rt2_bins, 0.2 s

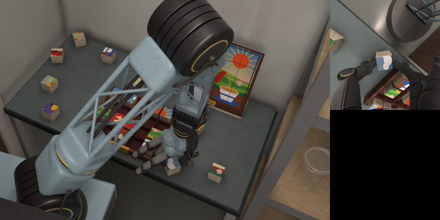R 406 -227 61, -5 10 -99, -48 87 11, 42, tips 0 -34 176, 30 124 157, 0 31 179, -30 124 157. Base. Camera -281 -322 1242, 60 12 -79, 27 -96 6

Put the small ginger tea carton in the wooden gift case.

0 128 128 143 127 129 125 210 128 128 127 128 125 130 128 127 127 128 125 130 128 128 128
